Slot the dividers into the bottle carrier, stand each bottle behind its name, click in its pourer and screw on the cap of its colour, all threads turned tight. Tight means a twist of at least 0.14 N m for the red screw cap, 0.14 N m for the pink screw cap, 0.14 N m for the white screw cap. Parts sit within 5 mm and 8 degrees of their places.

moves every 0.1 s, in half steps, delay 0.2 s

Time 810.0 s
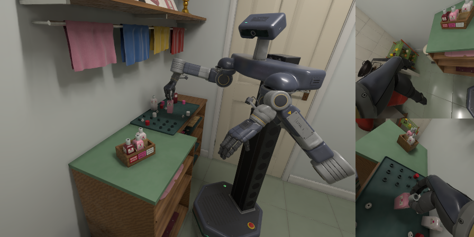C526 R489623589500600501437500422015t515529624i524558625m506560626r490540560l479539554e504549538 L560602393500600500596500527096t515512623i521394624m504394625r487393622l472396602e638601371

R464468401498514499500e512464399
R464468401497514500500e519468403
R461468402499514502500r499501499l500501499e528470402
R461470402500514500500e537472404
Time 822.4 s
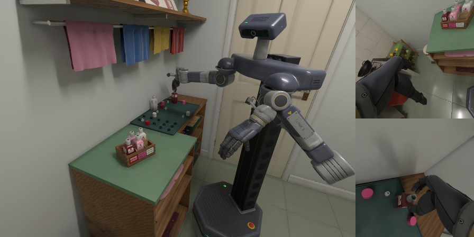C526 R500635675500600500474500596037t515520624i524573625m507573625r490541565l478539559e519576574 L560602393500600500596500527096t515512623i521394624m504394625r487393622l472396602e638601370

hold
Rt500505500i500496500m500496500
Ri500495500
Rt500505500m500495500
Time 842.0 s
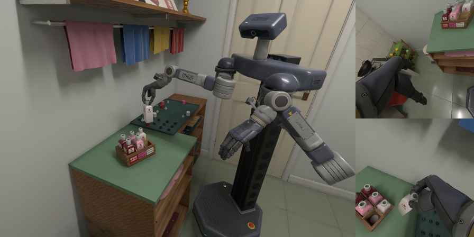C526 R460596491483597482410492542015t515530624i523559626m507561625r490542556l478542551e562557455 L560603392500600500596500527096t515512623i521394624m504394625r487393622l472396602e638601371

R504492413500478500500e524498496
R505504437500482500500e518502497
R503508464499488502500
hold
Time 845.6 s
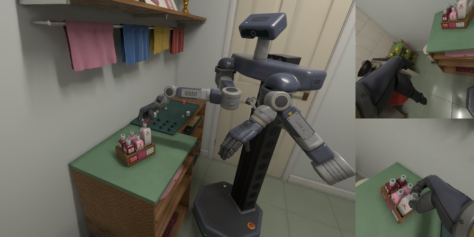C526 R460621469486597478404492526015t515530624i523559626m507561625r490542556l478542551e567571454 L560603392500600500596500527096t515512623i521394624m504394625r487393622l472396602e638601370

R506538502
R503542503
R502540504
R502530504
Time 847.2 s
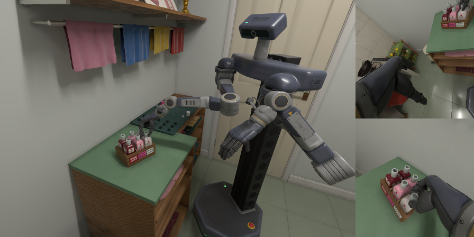C526 R461634469486597478404492526017t514528625i524560626m506562626r490543556l478542551e568579455 L560603392500600500596500527096t515512623i521394624m504394625r487393622l472396602e638601370

Rt500493500i500510500m500509500r500499502l500499501
Ri500510500m500510499r500500504l501497503
Rt500496500m500507500r500499504l500499504
Rm500502500r500497504l500499503
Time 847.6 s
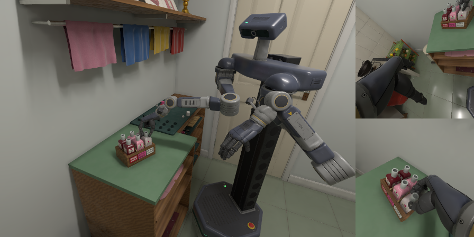C526 R461634469486597478404492526033t515522625i524569626m507571626r490542558l478541552e568579455 L560603392500600500596500527096t515512623i521394624m504394625r487393622l472396602e638601370

Rr500498504l500501504
Rr500498504l501499504
Rr500500502l501499504
R500488503r500500502e497486497
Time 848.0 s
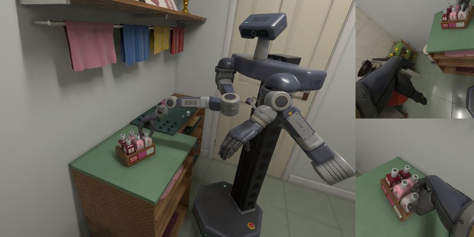C526 R461634469486597478404492526037t515521625i524572626m507573626r490540563l478540556e568579455 L560603392500600500596500527096t515512623i521394624m504394625r487393622l472396602e638601370

R499466507
R496450525499492502500r500501502
R490444554500482500500
R483458579501476498500
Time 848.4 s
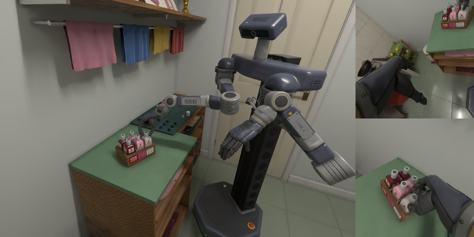C526 R461630470486597478404492525037t515521625i524572626m507573626r490540565l479539559e567575455 L560603392500600500596500527096t515512623i521394624m504394625r487393622l472396602e638601370

R477486595501470498500e411502524
R478512600504466498500e397510538
R478526600507466498500e401520546
R478532598510468498500e406528555
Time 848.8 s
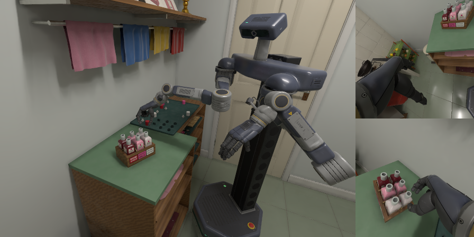C526 R456623487491597477400492506037t515521625i524572626m507573626r490540566l479539559e548575460 L560603392500600500596500527096t515512623i521394624m504394625r487393622l472396602e638601370

R479532596511468499500e413530563
R479534596511468499500e417526571
R479534596511468499500e423526579
R479534596510468500500e429522584
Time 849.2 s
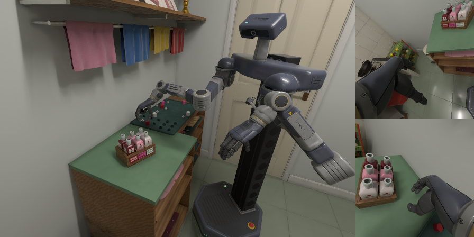C526 R451631508498599483402495480037t515521625i524572626m507573626r490540566l479539559e529581474 L560603392500600500596500527096t515512623i521394624m504394625r487393622l472396602e638601371

R481536597510468500500e438522589
R481534597510470503500e447520591
R481534597510470503500e454520599
R480534595510468503500e461516602
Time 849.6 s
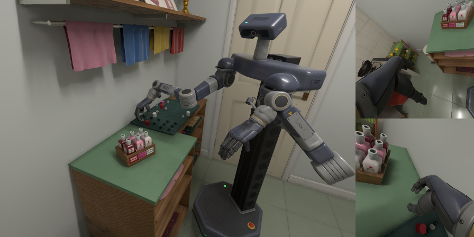C526 R446639530502600491410498457037t515521625i524572626m507573626r490540566l479539559e514586493 L560603392500600500596500527096t515512623i521394624m504394625r487393622l472396602e638601371

R480534595510468503500e467510607
R480534595507470503500e474506615
R480536595503470503500e483502633
R482532583502474501500e495498630
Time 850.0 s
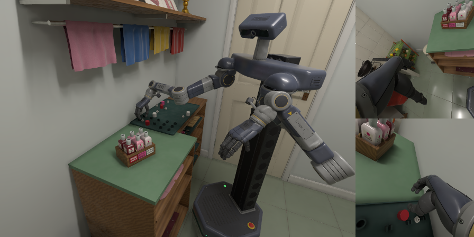C526 R442646551501600499423500436037t515521625i524572626m507573626r490541566l479539559e507589517 L560603393500600500596500527096t515512623i521394624m504394625r487393622l472396602e638601371

R489526561500480503500e504494606
R495518535500488503500
R498506512
R500498500
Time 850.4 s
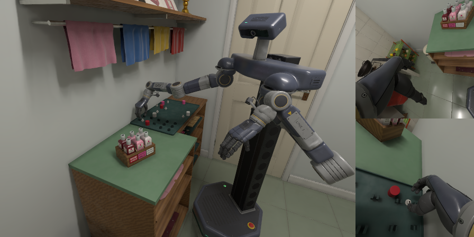C526 R438653567500600500436500423037t515521625i524572626m507573626r490541566l479539559e507588540 L560602393500600500596500527096t515512623i521394624m504394625r487393622l472396602e638601371

hold
hold
hold
hold
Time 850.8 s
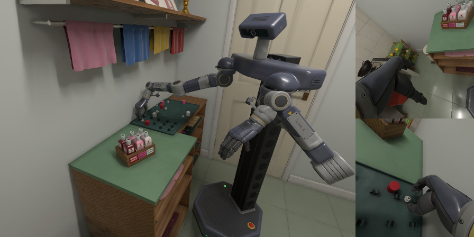C526 R438654568500600500436500423037t515521625i524572626m507573626r490541566l479539559e507588541 L560603393500600500596500527096t515512623i521394624m504394625r487393622l472396602e638601371

R504500498
hold
hold
R501498498
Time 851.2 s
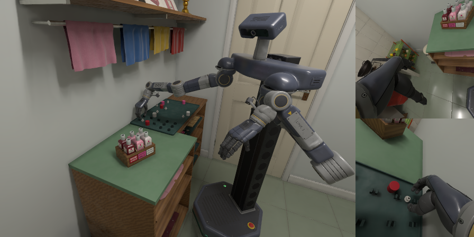C526 R438654567500600500436500423037t515521625i524572626m507573626r490541566l479539559e507588540 L560603393500600500596500527096t515512623i521394624m504394625r487393622l472396602e638601371

hold
R501500498t500505500i500495500m500495500
R503510500t500505499i500497499m500497499r500500499
R503522500t501510498i499494499m499495498r500500498l500500498
